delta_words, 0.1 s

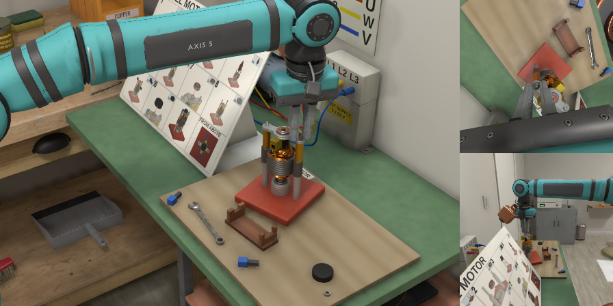R 127 671 1047, -1 100 0, -96 -1 -28, 14. Camera 853, 0 56 83, 100 0 0

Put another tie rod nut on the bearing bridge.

R up 14 near 3 cw 1 open 10
